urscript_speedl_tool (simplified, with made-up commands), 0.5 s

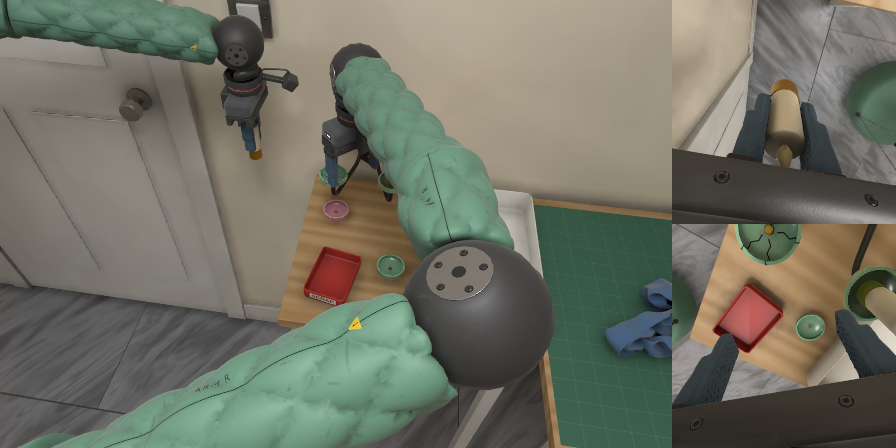R 36 634 693, 0 100 -1, 84 0 55, 84. L -165 633 783, 0 100 0, -20 0 -98, 24. Camera 852, 0 75 66, 100 0 0

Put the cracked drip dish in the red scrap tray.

right: speedl(in_tool([0.131, 0.008, 0.085, 0.00, 0.01, -0.27]), a=5)
right: rq_move(60)
left: speedl(in_tool([0.002, 0.000, 0.000, 0.00, 0.00, 0.00]), a=5)
left: rq_move(213)
